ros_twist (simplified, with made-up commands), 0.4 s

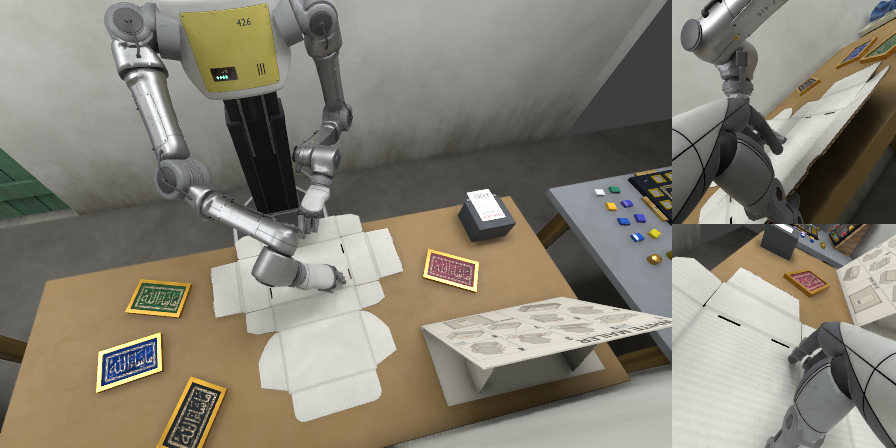R 667 104 17, -16 2 -99, 22 98 -1, 76, tips 8 -13 132, 16 113 134, 7 47 80, -10 43 71. L 511 92 46, 38 -21 -90, -79 44 -44, 30, tips 14 -17 123, 17 -79 124, 6 -47 80, -11 -44 71. Base. Camera 1035 52 877, -53 14 -83, 25 97 0

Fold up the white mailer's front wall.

right_twist: {linear: {x: 0.000, y: 0.001, z: 0.000}, angular: {x: 0.00, y: 0.00, z: 0.00}}
right_gripper: {position: 0.061}
right_thumb: {thumb_x: 0.000, thumb_y: 0.006, thumb_z: 0.003}
right_index: {index_x: 0.001, index_y: -0.012, index_z: 0.005}
right_middle: {middle_x: 0.000, middle_y: 0.000, middle_z: 0.000}
right_ring: {ring_x: 0.000, ring_y: 0.000, ring_z: 0.000}
left_twist: {linear: {x: 0.095, y: 0.002, z: 0.038}, angular: {x: 0.00, y: 0.00, z: 0.00}}
left_gripper: {position: 0.015}
left_thumb: {thumb_x: 0.001, thumb_y: -0.010, thumb_z: -0.001}
left_index: {index_x: 0.000, index_y: 0.000, index_z: 0.000}
left_middle: {middle_x: 0.000, middle_y: 0.000, middle_z: 0.000}
left_ring: {ring_x: 0.000, ring_y: 0.000, ring_z: 0.000}
cmd_vel: {linear: {x: 0.000, y: 0.000}, angular: {z: 0.000}}
